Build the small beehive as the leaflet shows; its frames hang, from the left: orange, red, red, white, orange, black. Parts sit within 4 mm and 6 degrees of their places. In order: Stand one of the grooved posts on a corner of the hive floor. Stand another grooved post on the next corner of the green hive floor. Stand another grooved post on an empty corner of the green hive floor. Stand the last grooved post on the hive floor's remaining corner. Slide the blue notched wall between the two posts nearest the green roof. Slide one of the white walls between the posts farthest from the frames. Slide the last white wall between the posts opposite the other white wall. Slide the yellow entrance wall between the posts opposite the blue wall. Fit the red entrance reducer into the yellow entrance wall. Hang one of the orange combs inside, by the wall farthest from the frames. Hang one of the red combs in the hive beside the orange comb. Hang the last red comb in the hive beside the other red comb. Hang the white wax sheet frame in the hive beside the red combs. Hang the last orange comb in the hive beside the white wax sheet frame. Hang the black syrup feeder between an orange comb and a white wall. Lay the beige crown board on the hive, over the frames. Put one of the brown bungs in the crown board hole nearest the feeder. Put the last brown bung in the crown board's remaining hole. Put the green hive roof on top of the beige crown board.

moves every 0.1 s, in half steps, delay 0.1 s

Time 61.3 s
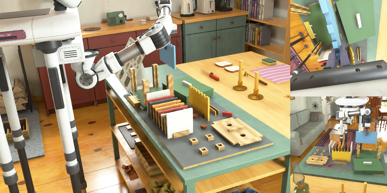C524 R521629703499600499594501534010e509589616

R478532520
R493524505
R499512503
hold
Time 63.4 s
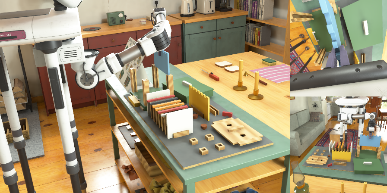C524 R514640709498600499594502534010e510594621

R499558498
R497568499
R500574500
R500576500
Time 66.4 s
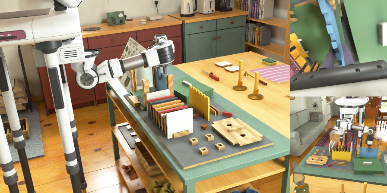C524 R513676709499600499594502534024e515611620

hold
R500482500
R500460500
R501428497
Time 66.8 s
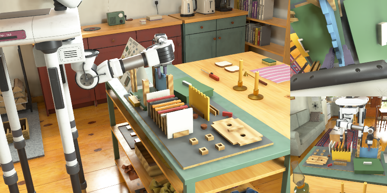C524 R513674709499600499594502534024e515610620

R500406494500504500503
R496404474500522500500
R493424451500542500500
R491456430500556500500
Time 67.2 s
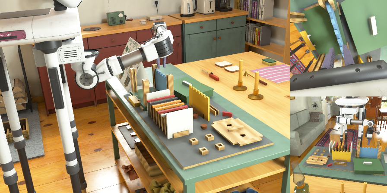C524 R513656706499600499597501524024e513601617

R488488418500564500500
R487510415500568500500
R489522414498570501500e502514415
R489530414499570503500e501524418
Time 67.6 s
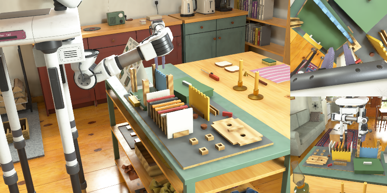C524 R511654689500600500597500477027e512594601

R490534416501570502500e491510415
R487536415500570500500e481492417
R487536415500570500500e476490419
R489536414500568500500e472492421
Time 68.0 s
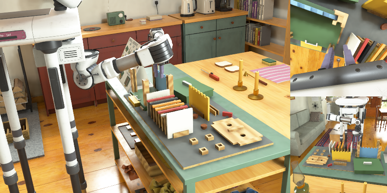C524 R508661670499600500573501432027e511596582

R490534418498564501500e472498425
R491526435498552501500e480514439
R493518457500536500500e491532456
R498510479500518500500e499526477
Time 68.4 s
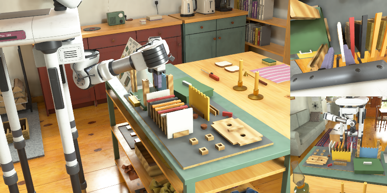C524 R506667655500600500539500408027e505597567

hold
R500500500
hold
R500502500
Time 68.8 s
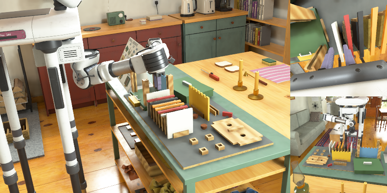C524 R505668654500600500534500406027e505600564

R500514500
R498530501
R498550501
R500560500
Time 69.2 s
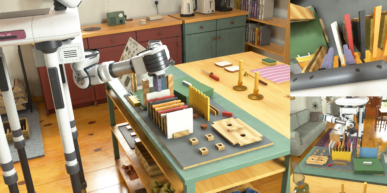C524 R505674654500600500535500406027e506602564

R500550500
R500532500
R500514500
hold
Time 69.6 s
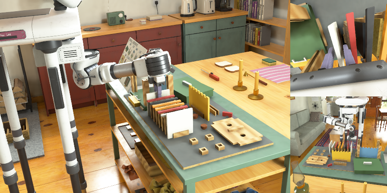C524 R505681654499600500535500406027e507606565

hold
R500500500500502500474
hold
hold
hold
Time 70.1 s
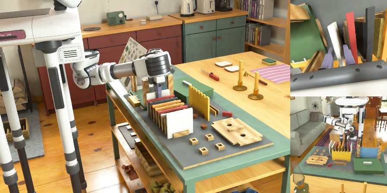C524 R505681654500600500534500406027e507606565

hold
hold
hold
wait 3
R500486500
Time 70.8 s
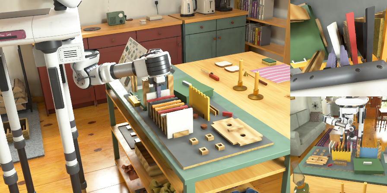C524 R505681654500600500534500406009e507606565

R500468500
R502442499
R500420500
R500402504
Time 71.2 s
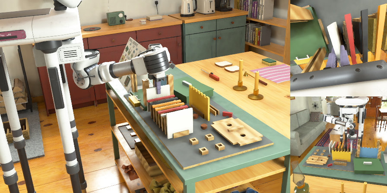C524 R505672654500600500534500406009e506603564

R497394510
R494390517e499478518
R493392525e509494529
R492400538e512480545
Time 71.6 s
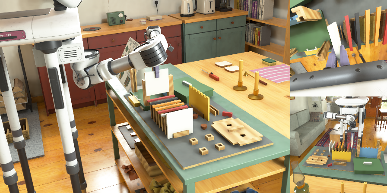C524 R505650656500600500534500406009e504594565

R488408555
R481426575
R478444589e519480596
R475462599e525502609
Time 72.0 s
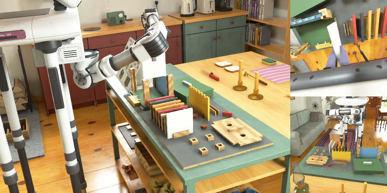C524 R502632669500600499534499406009e506588578

R475476603501500502500e517500612
R474480606e503488609
R475480607
R475482607
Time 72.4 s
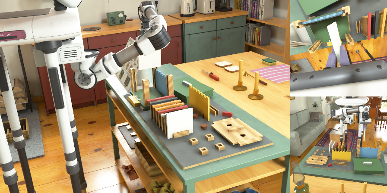C524 R497627691499600499534499406009e509586601

R475486607
R475492607
R476502605
R476520600
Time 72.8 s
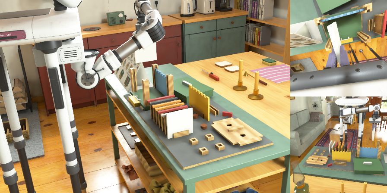C524 R492624714499600499534499406009e505584624

R480536588
R487542559
R496540528
R500528506
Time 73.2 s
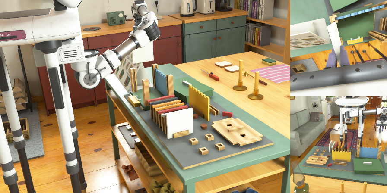C524 R488631729499600499534499406009e500587641

R501514502
hold
hold
hold
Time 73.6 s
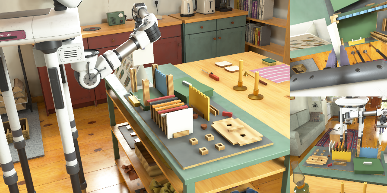C524 R488634730500600499534499406009e500589642

hold
R500504500
R500508500
R500510500
R501508497
R499508498
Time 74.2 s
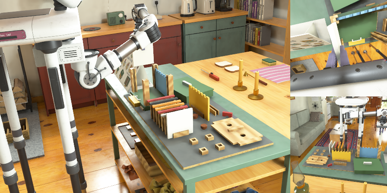C524 R488636730500600499534499406009e501589642

R500510500
R501510502
R500508500
R500508500
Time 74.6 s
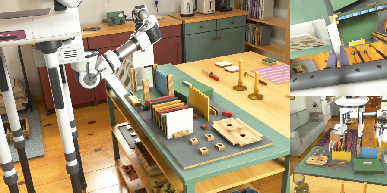C524 R488638730500600499534499406009e501590641

R500508500
hold
hold
hold
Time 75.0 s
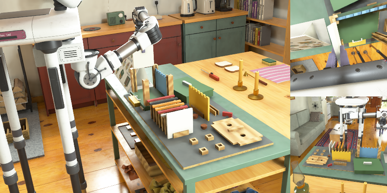C524 R488639730500600499534499406009e502591641

R500518500
R500538500
R500558500
R498568501
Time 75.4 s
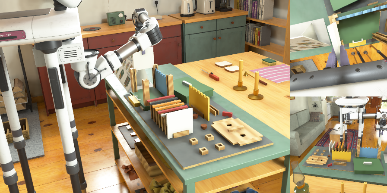C524 R488643729500600499534499406009e502592641

R497574499e516540498
R499574498
R500576500
R501574502
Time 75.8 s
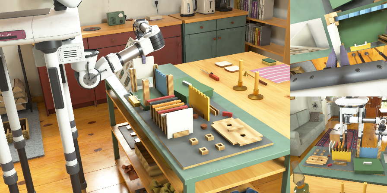C524 R487658729500600499534499406009e505600641

R500568500
R500558500
R502542499502500499500
R500526500
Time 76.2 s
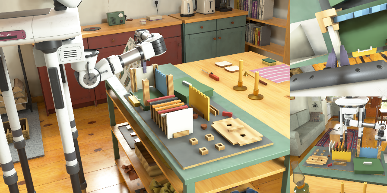C524 R487673729499600499534499406009e507607642

hold
R500502500
hold
hold
R500500500
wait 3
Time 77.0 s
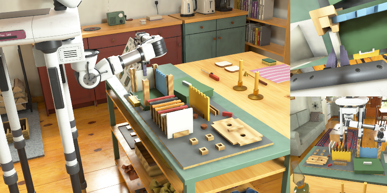C524 R487676729500600500534500406009e507608642

R500500500500500500515
hold
hold
hold
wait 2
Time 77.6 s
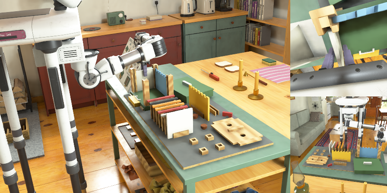C524 R487676729500600500534500406024e507608642

hold
hold
R500482500
R502460499
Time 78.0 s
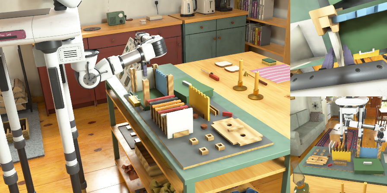C524 R487676729500600500534500406024e507608642

R503430497
R504412490
R511414463
R520434432
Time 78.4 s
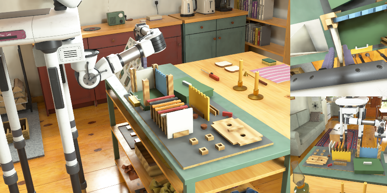C524 R488660728500600500534500406024e507602640

R527458407
R530478397
R532490392
R534498391
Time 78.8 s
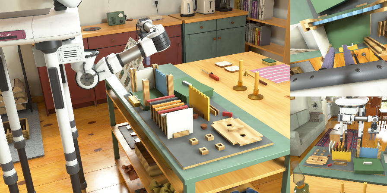C524 R494652708500600501534501406024e510595622

R534504391
R532508392e506512392
R532512392
R532514392
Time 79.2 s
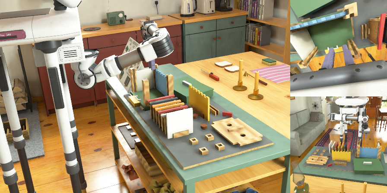C524 R500653685500600501534501406024e513595598

R532514392
R533516394
R533518394
R533518394
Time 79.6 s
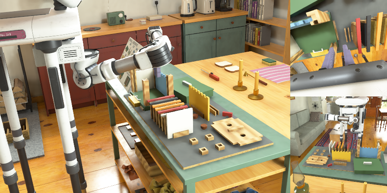C524 R507656663500600501534501406024e509598575

R533518394498500501500
R533518394e453530405
R533518394
R533518394
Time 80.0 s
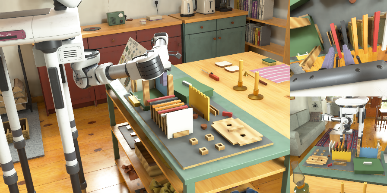C524 R514660638499600501534501406024e497605549

R532518392
R532518392
R533518394
R533518394
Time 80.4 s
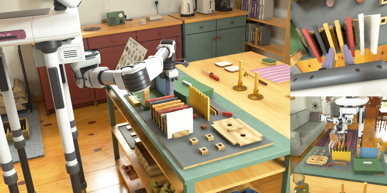C524 R520663618499600501534502406024e486609536

R531518395
R530516399
R524514421
R517510446
